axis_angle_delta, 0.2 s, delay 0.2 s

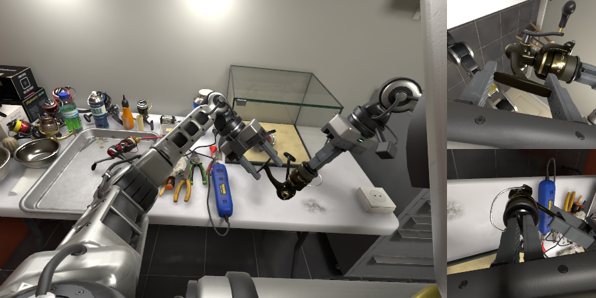R 445 -116 243, 4 42 -90, -28 87 40, 7. L 476 -13 189, -37 -72 -59, -13 -59 80, 63. Camera 36 144 579, 79 -7 -61, -1 -100 10

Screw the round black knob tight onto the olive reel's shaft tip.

right position: -0.1 0.0 0.0; rotation: 0.04 0.42 -0.90 51.2; gripper: 0.8
left position: 0.0 0.0 0.1; rotation: -0.97 0.16 -0.17 0.5; gripper: 5.3
